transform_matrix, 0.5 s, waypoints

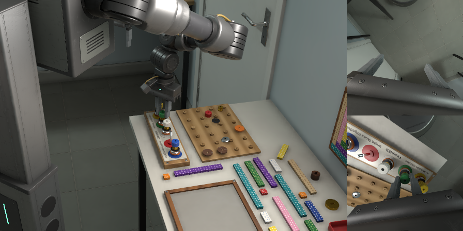R 406 -175 74, -1 0 -100, 6 100 0, 25. L 633 172 170, 0 0 -100, 0 100 0, 110. Camera -801 -832 1010, 73 37 -57, 48 -88 3
right matrix: -0.998 0.063 -0.005 0.406 0.063 0.998 0.001 -0.175 0.005 0.001 -1.000 0.074; gripper: 0.025
left matrix: -1.000 0.000 0.000 0.633 0.000 1.000 0.000 0.172 0.000 0.000 -1.000 0.170; gripper: 0.110

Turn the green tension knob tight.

right matrix: -0.997 0.077 -0.006 0.405 0.077 0.997 0.002 -0.175 0.006 0.001 -1.000 0.074; gripper: 0.043
left matrix: -1.000 -0.001 0.000 0.633 -0.001 1.000 0.000 0.172 0.000 0.000 -1.000 0.171
